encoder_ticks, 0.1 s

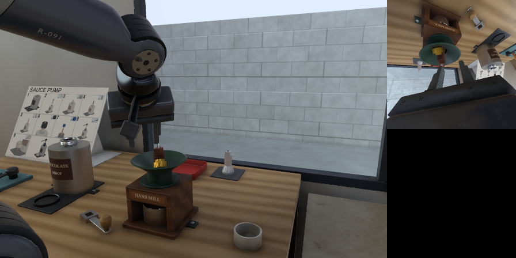R joints 13 -9 117 39 54 -77, 384 42 1003, 48 41 -78, -70 71 -6, 38. Torso joints 396. Camera -46 -337 1157, 83 50 -23, 51 -86 -2
2195,1944,3374,2489,2663,1173,38,396

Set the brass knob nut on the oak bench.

2301,1984,3406,2614,2667,1027,38,397
